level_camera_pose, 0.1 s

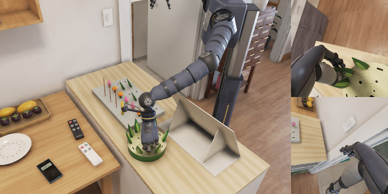R 109 504 1662, 0 100 0, -100 0 6, 96, tips 15 -12 123, 21 106 124, 4 106 125, -13 107 122, -28 104 102. L 26 852 759, 16 97 17, 6 -18 98, 6, tips 15 -36 125, 24 -57 126, 6 -57 125, -10 -41 61, -21 -40 56. Base. Camera 959, 1 60 80, 100 -2 0
R527626666500600500400500506096t500500500i500500500m500500500r500500500l500500500 L507713440516597517506482598006t500500500i500500500m500500500r500500500l500500500 B500500500

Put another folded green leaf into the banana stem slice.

L507714440516597517506482598000t500495499i500502499m500502499
